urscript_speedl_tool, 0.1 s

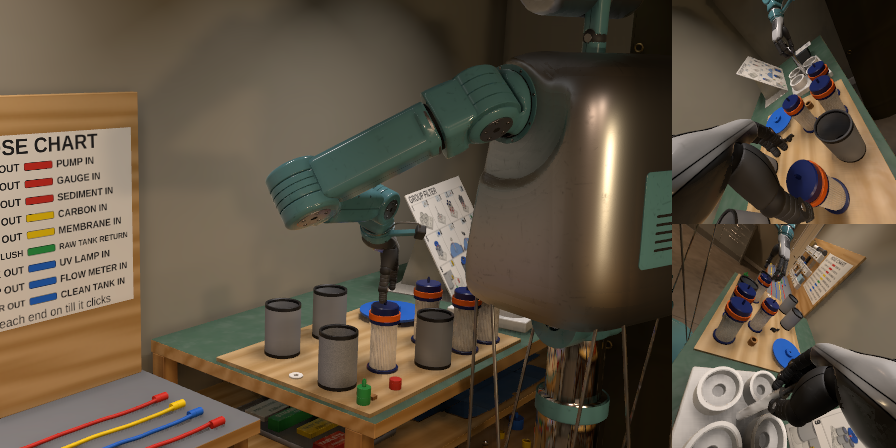R 427 485 2061, 0 100 0, -94 0 -34, 10, tips 15 34 124, 24 59 125, 6 59 125. L 114 484 1662, 0 100 0, -17 0 -99, 77, tips 15 -1 124, 24 -92 125, 6 -93 125. Base. Camera 658, 1 21 98, 100 -3 0

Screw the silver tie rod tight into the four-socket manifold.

speedl(in_tool([0.000, -0.002, -0.006, 0.06, 0.05, 1.41]), a=5) # right
rq_move(255) # right
set_thumb([0.004, 0.014, -0.010]) # right
set_index([-0.011, -0.004, -0.001]) # right
set_middle([0.000, -0.012, -0.002]) # right
speedl(in_tool([0.000, 0.000, 0.000, 0.00, 0.00, 0.00]), a=5) # left
rq_move(51) # left
set_thumb([0.000, 0.000, 0.000]) # left
set_index([0.000, 0.000, 0.000]) # left
set_middle([0.000, 0.000, 0.000]) # left
set_base([0.000, 0.000, 0.00])
